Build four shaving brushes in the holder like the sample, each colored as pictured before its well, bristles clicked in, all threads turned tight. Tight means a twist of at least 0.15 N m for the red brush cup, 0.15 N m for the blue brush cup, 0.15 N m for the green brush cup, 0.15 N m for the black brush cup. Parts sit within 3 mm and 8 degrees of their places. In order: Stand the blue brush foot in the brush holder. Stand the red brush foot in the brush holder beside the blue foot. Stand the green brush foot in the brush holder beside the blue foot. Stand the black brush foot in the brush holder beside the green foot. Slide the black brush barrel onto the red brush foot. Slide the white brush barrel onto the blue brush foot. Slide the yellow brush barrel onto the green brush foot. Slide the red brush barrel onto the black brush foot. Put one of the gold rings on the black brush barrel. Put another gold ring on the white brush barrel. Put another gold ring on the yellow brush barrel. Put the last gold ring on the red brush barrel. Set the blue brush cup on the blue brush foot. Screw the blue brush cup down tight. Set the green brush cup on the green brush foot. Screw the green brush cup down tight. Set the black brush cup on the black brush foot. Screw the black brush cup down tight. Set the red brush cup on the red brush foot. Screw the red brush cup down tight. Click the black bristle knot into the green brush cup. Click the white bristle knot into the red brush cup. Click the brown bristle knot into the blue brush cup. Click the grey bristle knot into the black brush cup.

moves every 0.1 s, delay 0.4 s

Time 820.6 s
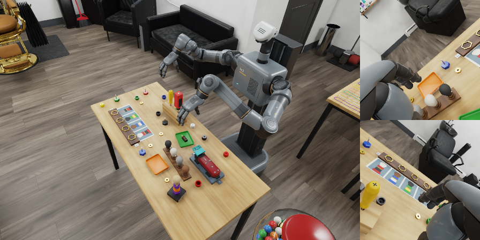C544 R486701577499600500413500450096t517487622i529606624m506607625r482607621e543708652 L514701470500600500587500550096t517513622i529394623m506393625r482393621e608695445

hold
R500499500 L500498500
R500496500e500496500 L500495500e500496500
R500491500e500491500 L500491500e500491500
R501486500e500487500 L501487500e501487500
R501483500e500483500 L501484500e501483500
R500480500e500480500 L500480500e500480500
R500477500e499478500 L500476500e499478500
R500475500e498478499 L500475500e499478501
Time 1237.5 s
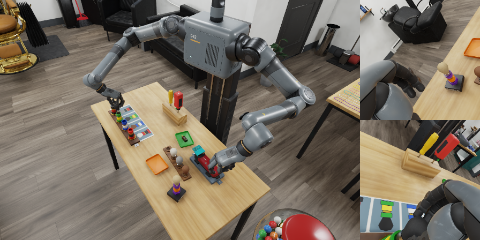C544 R403725522500600499600500507029t517523623i526569624m506569625r487542557e432640575 L545692383500600500599500516058t517490624i527416625m506415625r487460566e634650445

R500504500
R500504500
R500504500
R500504500
R500504500
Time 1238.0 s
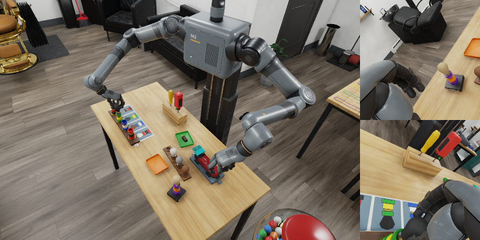C544 R403728522500600499600500507029t517523623i526569624m506569625r487542557e433642574 L545692383500600500599500516058t517490624i527416625m506415625r487460566e634650445

R500504500
hold
hold
R500504500
R501507500
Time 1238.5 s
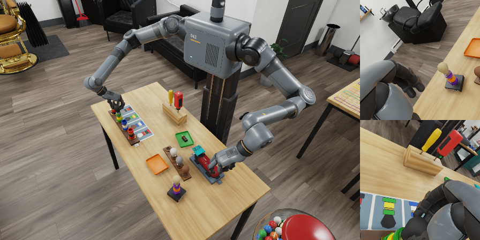C544 R403729522500600499600500507029t517523623i526569624m506569625r487542557e433643573 L545692383500600500599500516058t517490624i527416625m506415625r487460566e634650445

R501509501
R501512501
R501513501
R501514501
R501515500
R502515500
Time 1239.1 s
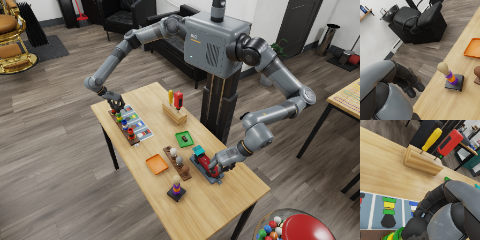C544 R403730522499600499600501507029t517523623i526569624m506569625r487542557e433643573 L546692383500600500599500516058t517490624i527416625m506415625r487460566e634650445

R502516501
hold
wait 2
R501513501
R501509500
R500505500
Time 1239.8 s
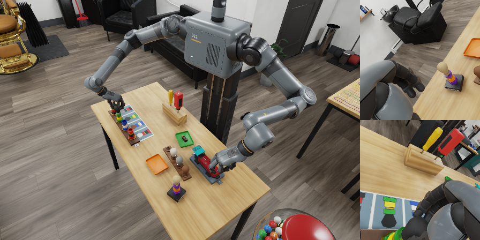C544 R403730522499600499600501507030t517522623i525568624m506568624r487542557e433643573 L546692383500600500599500516058t517490624i527416625m506415625r487460566e634650445

R500504500
R500502500
hold
R500501500
hold
hold
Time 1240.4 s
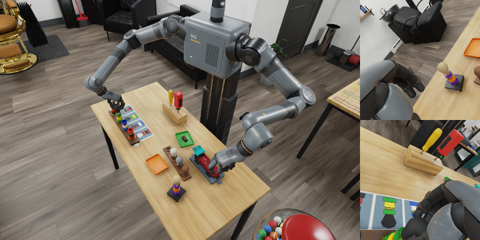C544 R403730522500600499600500507029t517522623i525568624m506568624r487542557e433643573 L546692383500600500599500516058t517490624i527416625m506415625r487460566e634650445

R500502500501500500500t502526493i499487497m500488496
Rt499500500i500499500m500499500
R500502499500499500500t500499500i500501500m500501500
Rt500499500i500502500m500502500
R500502500t500500499i500502500m500502500
R500499500t500499500i500502500m500502500
R500488500t500493500i501509500m500509500r500499504
R503477497500503500500t500488500i501514500m500514500r500498506
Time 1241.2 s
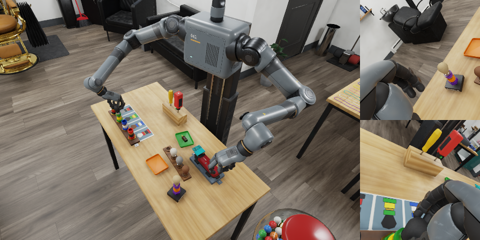C544 R403730522500600500600500507033t517520624i526569624m506569625r487542557e433643573 L546692383500600500599500516058t517490624i527416625m506415625r487460566e634650445

R517478487500511500500t500490500i501511500m500511500r500498506
R532485475501519500500t500495500m500505500r500499506
R540492468500523500500t500499500i500501500r500500504
R543496465500524500500t500501500
R543499466500523499500e504499510
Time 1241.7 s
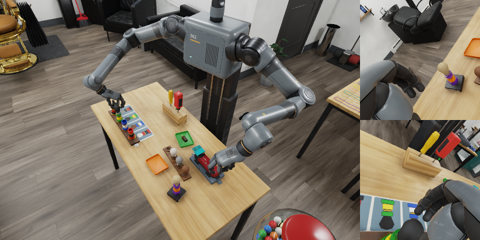C544 R403725521500600500600500506049t517513624i526579625m506579625r487541560e433641575 L545692383500600500599500516058t517490624i527416625m506415625r487460566e634650445

R542499465499523499500r500500501
R543500465499524499500
R543500466500524500500
R542500467500523500500
R539499468499522500500
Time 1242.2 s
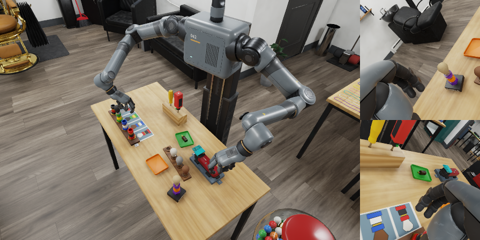C544 R421721507499600501596501471059t517509623i527584625m506584625r487540566e435639582 L545692383500600500599500516058t517490624i527416625m506415625r487460566e634650445

R532500474499518500500
R522500481499512500500
R511500489499506500500
hold
hold
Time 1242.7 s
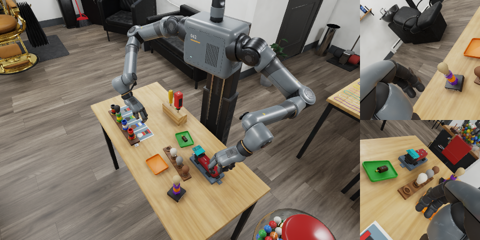C544 R446720487500600501572501430058t517509624i527584625m506584625r487540567e437643584 L545692383500600500599500516058t517490624i527416625m506415625r487460566e634650445

hold
B500500501
B500500511
B500500527
L501500500 B500500547
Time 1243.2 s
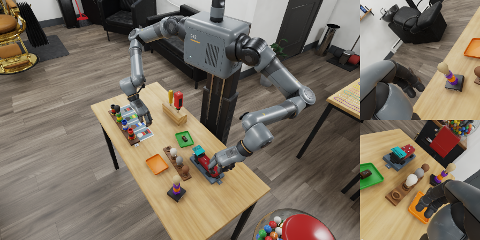C544 R452720482500600501563501423058t517509624i527584625m506584625r487540567e438646583 L545692383500600500599500516058t517490624i527416625m506415625r487460566e634650445

R502499499 B500500559
L503500499 B500500564
R502500499 B500500561
R500500500 B500500552
B500500535
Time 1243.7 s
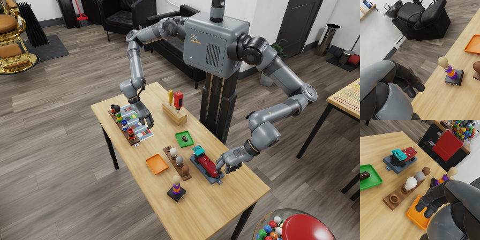C544 R455720475500600500569500427058t517509624i527584625m506584625r487540567e435646575 L556692383500600500597500522058t517490624i527416625m506415625r487460566e640650451

R498500501 L498500501 B500500516
R498500501 L497500500
hold
hold
hold
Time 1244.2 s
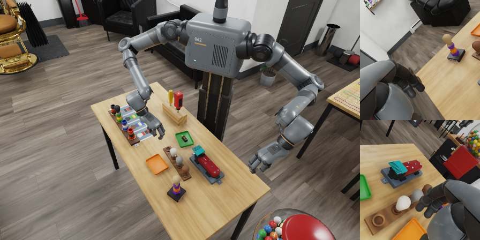C544 R469720457499600500581501442058t517509624i527584625m506584625r487540567e429646550 L586692386500600500591500541058t517490624i527416625m506415625r487460566e655650471

hold
R511503496500493500500
R523507492500485500500
R534510487500477500500
R541513484500472500500
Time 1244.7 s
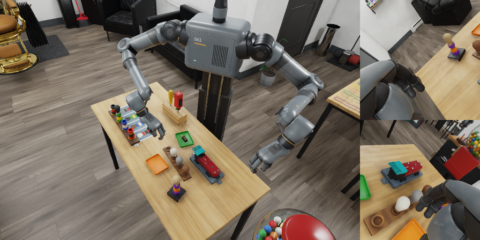C544 R470720456499600500582501443058t517509624i527584625m506584625r487540567e429646550 L587692387500600500591500542058t517490624i527416625m506415625r487460566e655650471

R542517484500471499500
R539521486500472499500
R525522490499477500500
R511521495499483500500
R502513499500491500500
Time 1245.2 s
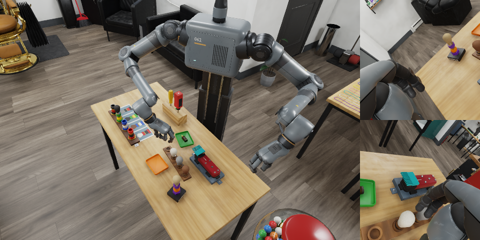C544 R483724451499600500596501471058t517509624i527584625m506584625r487540567e432653536 L587692387500600500591500542058t517490624i527416625m506415625r487460566e655650471

R500505500
hold
hold
R499504501t500503500i500497500m500497500
R498510501499500500500t500506500
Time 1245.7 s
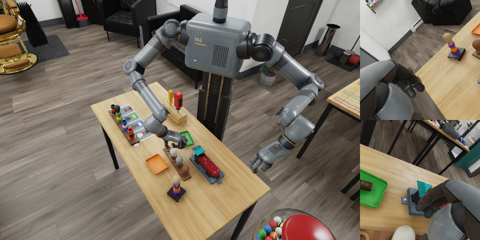C544 R495735447500600500600500509058t517509624i527584625m506584625r487540567e440660519 L587692387500600500591500542058t517490624i527416625m506415625r487460566e655650471

R498516501t501521497i499490499m500490498r500500498
R499519501t500501500i500499500m500499500r500501500
R500517501t501515498i499491500m500491499r500500499
R500512500t500492501i500502500m500503501r500500501
R500506500i500502500
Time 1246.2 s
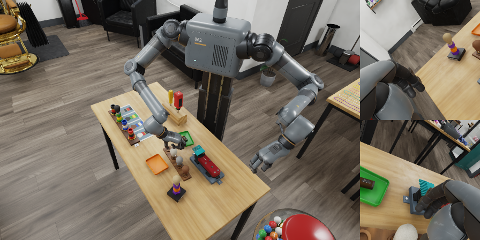C544 R494737447500600500600500509054t517512624i527582625m506582625r487540567e440661519 L587692387500600500591500542058t517490624i527416625m506415625r487460566e655650471

R500502500t499490501
hold
hold
hold
R500500500500499500500t500504500i500497500m500497500
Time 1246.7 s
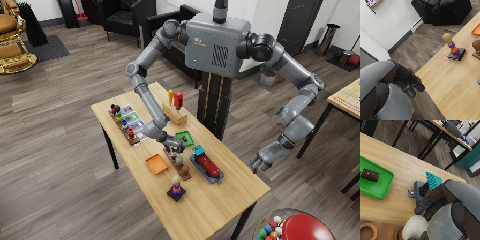C544 R494744447500600500600500509039t517521623i526576624m506577624r487540566e443664519 L587692387500600500591500542058t517490624i527416625m506415625r487460566e655650471

R501500501501498499500t500506500i500495500m500495500
Rm500495500
R500499500500501500500t500505500i500495500m500495500
Rt500504500i500495500m500495500
R500500500t500504500i500495500m500495500
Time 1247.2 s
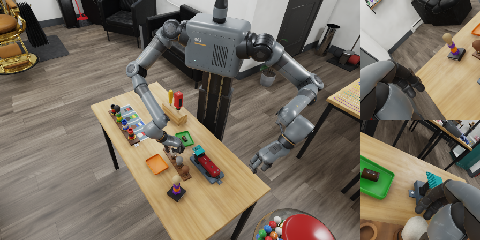C544 R494745447500600499600500509048t517514624i526579625m506579625r487540567e443664519 L587692387500600500591500542058t517490624i527416625m506415625r487460566e655650471

Rt500499500i500495500m500495500
Rt501509498i500497499m500496498
R500500500500501500500t503528492i499489497m500489496r500500498
Rt505545481i499481494m500482492r500500497
Rt506547478i498477492m500478490
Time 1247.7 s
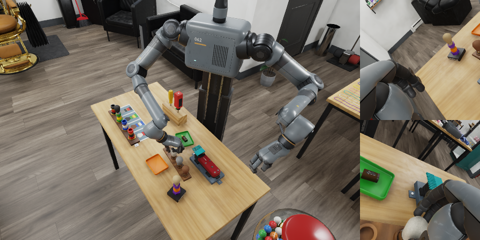C544 R494744447500600500600500510034t517521624i526572625m506572625r487540567e443664519 L587692387500600500591500542058t517490624i527416625m506415625r487460566e655650471

Rt506546478i498475492m500476490r500500497
Rr500500497
R500498500
R500487500r500500497
R497475502500499500500
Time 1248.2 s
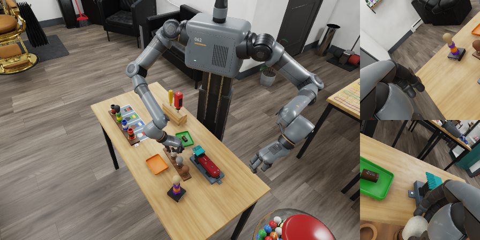C544 R494744447500600500600500509030t516524623i526570624m506570624r487540564e443664519 L587692387500600500591500542058t517490624i527416625m506415625r487460566e655650471

R482473511500495500500
R466477521500491500500m500476489r500501498
R455483526500490500500
R451487528500489499500e480477521
R451489529500489499500r500501498e482476520
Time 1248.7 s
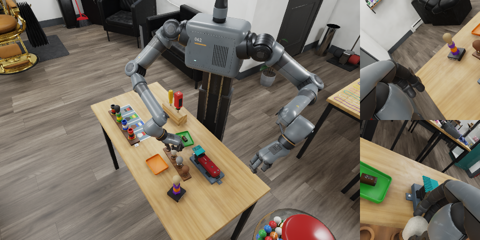C544 R494739447500600500600500509029t516524623i526570625m506570624r487540560e441662520 L587692387500600500591500542058t517490624i527416625m506415625r487460566e655650471

R451489528501489500500
R452489528501489500500
R451489528500489500500
R452490528500489501500
R452490528501490501500
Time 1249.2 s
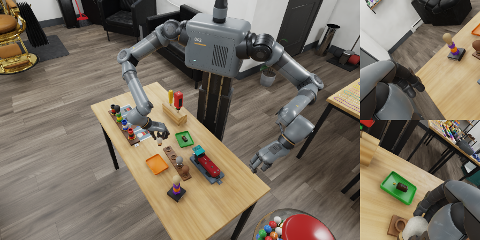C544 R474730459501600499597500525029t516524623i526570625m506570624r487541558e430650531 L587692387500600500591500542058t517490624i527416625m506415625r487460566e655650471

R453491527501490500500
R456493525500490500500
R465499520500492500500
R477505513501494500500
R488505506
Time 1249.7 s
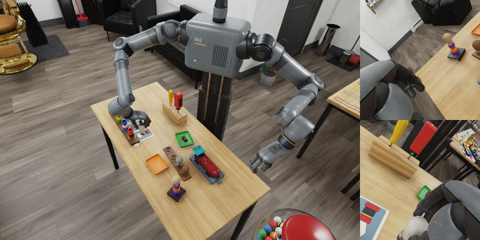C544 R445724476500600500589500546029t516524623i526570625m506570624r486542556e425639541 L587692387500600500591500542058t517490624i527416625m506415625r487460566e655650471

R497502502500499501500
R500501500
hold
hold
R499501500
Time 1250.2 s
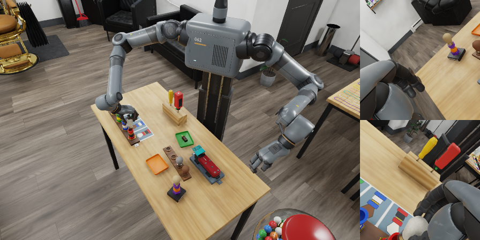C544 R429723485501600500582499557029t516524623i526570625m506570624r487542556e424636544 L587692387500600500591500542058t517490624i527416625m506415625r487460566e655650471

R499503500
R499504500501500501500
R499505500
R500505500500500500500
R500505500e500499498
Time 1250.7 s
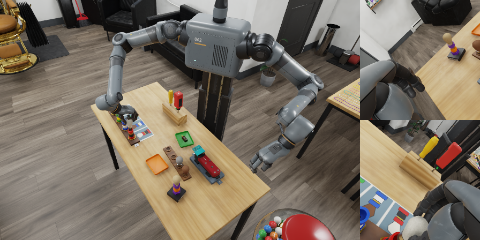C544 R429724485500600500582500557029t516524623i526570625m506570624r487542556e424636544 L587692387500600500591500542058t517490624i527416625m506415625r487460566e655650471

R500505500
R500504500
R500504500
R500504500
R500504500
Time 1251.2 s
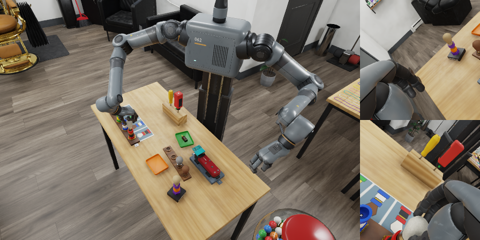C544 R428726485500600500582500557029t516524623i526570625m506570624r487542556e424637543 L587692387500600500591500542058t517490624i527416625m506415625r487460566e655650471

R500504500
R500505500
R500505500
hold
hold
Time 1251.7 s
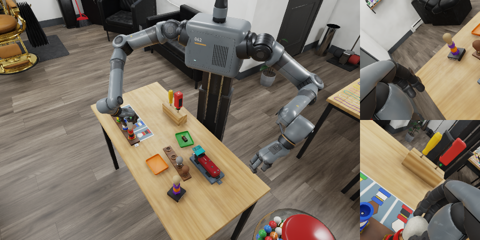C544 R428729485500600500582500557029t516524623i526570625m506570624r487542556e425638542 L587692387500600500591500542058t517490624i527416625m506415625r487460566e655650471

hold
hold
R500505501t508545478i498475491r500501500
R500507501
R501510501
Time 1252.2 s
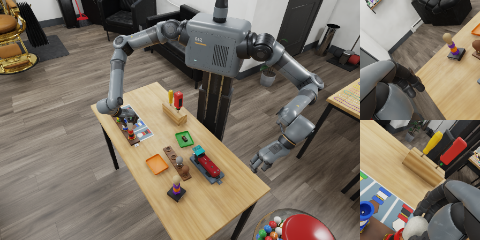C544 R428729485500600500582500557029t516524623i526570625m506570624r487542556e425639542 L587692387500600500591500542058t517490624i527416625m506415625r487460566e655650471

R501512501
R500513502t506546477i498476491m500477490
R500513502
R500513502
R500514502
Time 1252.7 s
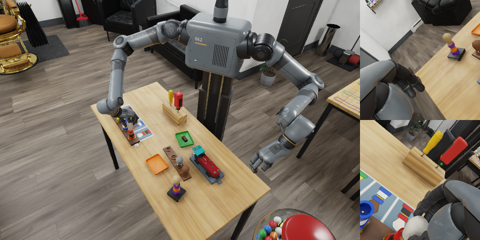C544 R428730484499600500582500558029t517524623i526570624m506570624r486543556e425639542 L587692387500600500591500542058t517490624i527416625m506415625r487460566e655650471

R501515502
hold
hold
hold
R500512502
R500508502
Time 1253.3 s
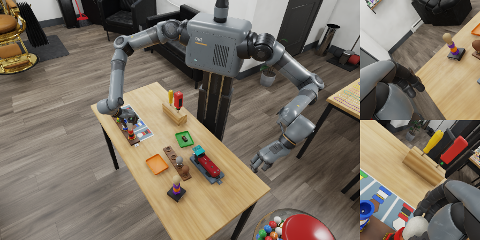C544 R428730484499600500582501557029t516523623i526569624m506569623r486543556e425639541 L588692387500600500591500542058t517490624i527416625m506415625r487460566e655650471

R499504501
R499503501
R500502501
R500501501
hold
hold
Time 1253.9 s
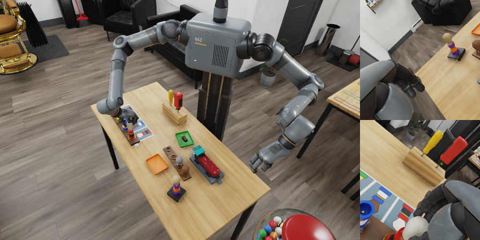C544 R428730485500600500582500557029t516523623i526569624m506569623r486543556e425639542 L587692387500600500591500542058t517490624i527416625m506415625r487460566e655650471

R500501500t503526492i499488497m500488496
R500501500499499500500t501500500i500499500m500499500
Rt500499500i500501500m500501500
Rt500499500i500502500m500501500
Rt500499500i500502500m500502500
R500499500i500502500m500503500
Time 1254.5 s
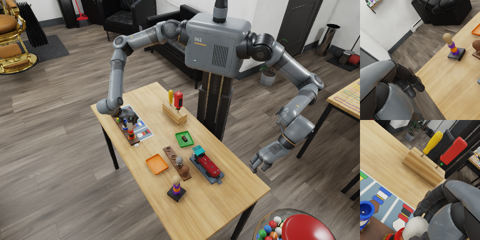C544 R428730485500600500582500557030t516523623i526569624m506570624r486543556e425639542 L587692387500600500591500542058t517490624i527416625m506415625r487460566e655650471

R501487500t500491499i501509500m500509500r500498504
R505476497500503500500t501487500i501514501m500515501r500497506
R520480484500507500500t501490500i501511500m500510500r500497507
R536491471500510499500t501496500i500504500m500504500r500499506
R545500464501512499500r500500504
R546505462501512500500t500501500
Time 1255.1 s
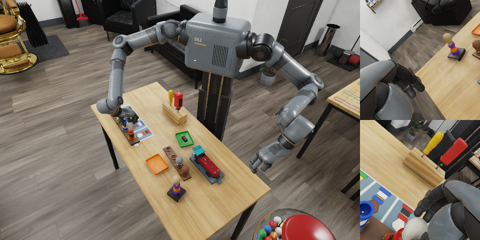C544 R428728485500600500581500558040t516518623i526574624m506575624r486543557e424637543 L587692387500600500591500542058t517490624i527416625m506415625r487460566e655650471

R546507462500512500500r500500502
R546505464499512500500r500500501e508517478
R545505465499512500500i500501500e509516477
R545505464500512500500e512517475
R545506463500512500500e515517474
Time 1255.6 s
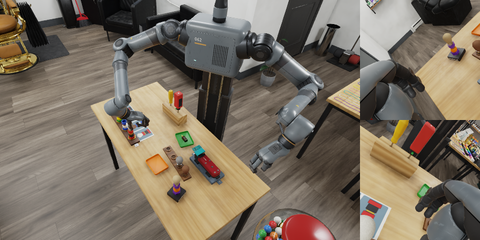C544 R446723470500600500591500542058t517509623i527583624m506584624r487540566e426642537 L587692387500600500591500542058t517490624i527416625m506415625r487460566e655650471

R546506463499512500500e516517474
R545506463499512500500e518516474
R545506464499512500500e520515473
R546505463499512500500
R546506464499512500500
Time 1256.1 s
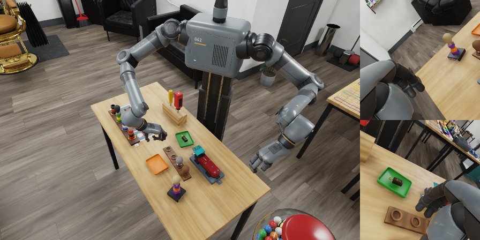C544 R469726452500600500597500523058t517509623i527584624m506584624r487540567e432651523 L587692387500600500591500542058t517490624i527416625m506415625r487460566e655650471

R543507464499512500500
R541509466499512500500
R531512473499510500500
R519514484499507500500
R509509492
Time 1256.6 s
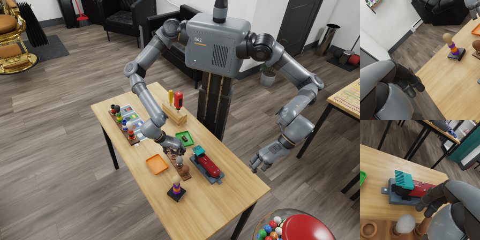C544 R496729430500600500600500498058t517510623i527584624m506584624r487540567e444659508 L587692387500600500591500542058t517490624i527416625m506415625r487460566e655650471

hold
hold
hold
hold
hold
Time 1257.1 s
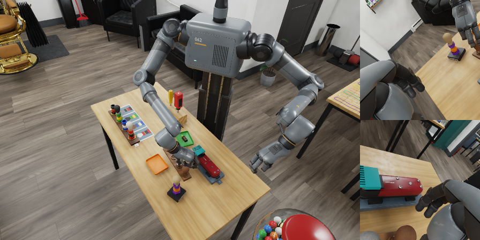C544 R511735418500600500599500483058t517510623i527584624m506584624r487540567e456663499 L587692387500600500591500542058t517490624i527416625m506415625r487460566e655650471

R499505501t500504500i500495500m500495500
R499510501501500500500t501513500i500494500r500500499
R499516501t500503500i500498500m500499500r500501500
R499519500t500508500i500496500m500496500
R500517500t499497500i500500501m500499500r500500501
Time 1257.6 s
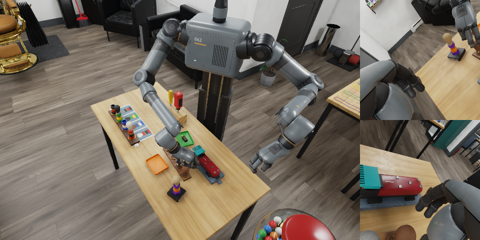C544 R511735418500600499599500483058t517510623i527584624m506584624r487540567e455663499 L587692387500600500591500542058t517490624i527416625m506415625r487460566e655650471

R499512500t500497500i500499500
R500506500i500501500
hold
hold
hold
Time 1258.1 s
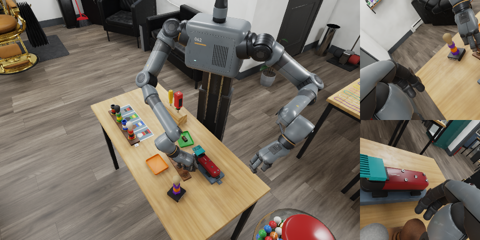C544 R511743418500600501599500483044t517518623i526578625m506579624r487541567e459665498 L587692387500600500591500542058t517490624i527416625m506415625r487460566e655650471

R499500501500499499500t500506500i500495500m500495500
R499500501499498499500
R499500500499499500500i500495500
R500499500500501500500t500504500i500495500m500496500
Rt500503500i500495500m500496500
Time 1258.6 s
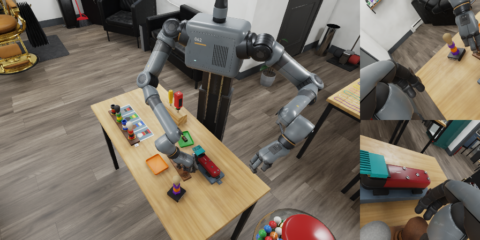C544 R511745418500600500599500483049t517514623i526579625m506579624r487540567e460665498 L587692387500600500591500542058t517490624i527416625m506415625r487460566e655650471

Rt500503500i500495500m500496500
Rt500499500i500499500m500496500
Rt500501500i500499500m500500501
R500500500500501500500t501519496i499491498m500493498r500500498
Rt503536488i499482495m500485494r500500497
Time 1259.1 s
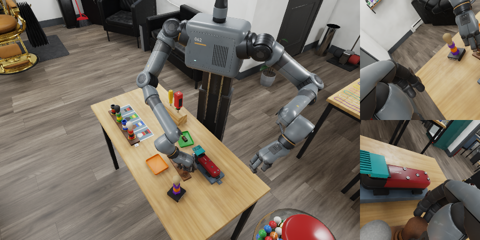C544 R510744418501600500599499484035t517520624i526571625m506572624r487540567e460666498 L587692387500600500591500542058t517490624i527416625m506415625r487460566e655650471

Rm500484493
Rt504534488i498481494m500482493r500500497
Rr500500497
R500498500r500500497
R500485501500501500500t505534488r500500497
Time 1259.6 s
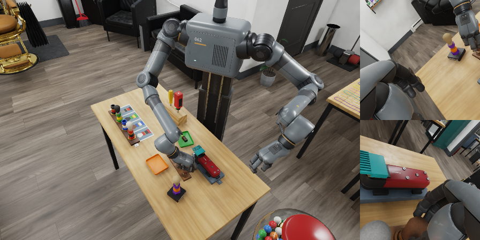C544 R510744418501600500599499483030t516523623i526570625m506570625r487540565e459666498 L587692387500600500591500542058t517490624i527416625m506415625r487460566e655650471

R499468501500503500500
R497453503500510500500r500500497e473489514
R493444507500517500500t505536486i498480494m500482493r500501497
R485443514501520500500t506541483i498478493m500480491
R477447521501521499500t507544480i498476492m500477490r500501499
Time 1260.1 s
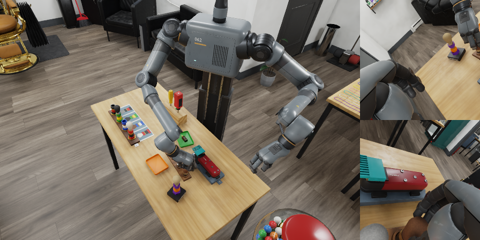C544 R510740418500600500598500482030t516523623i526569625m506570624r487540560e458665499 L587692387500600500591500542058t517490624i527416625m506415625r487460566e655650471

R469457528501521499500t507546478i498474491m500476489r500501499
R463467534501520500500r500501499
R457478539501521500500r500501499
R455487541500521500500
R454495542500521500500
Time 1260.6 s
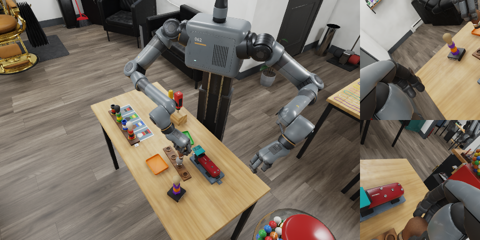C544 R502711425500600499587499451029t516524623i526569625m506570624r487541557e442659513 L587692387500600500591500542058t517490624i527416625m506415625r487460566e655650471

R453499543501521500500
R452501543501521500500
R453501542501520500500e501461556
R453501542501521500500e506458551
R453501542501521500500
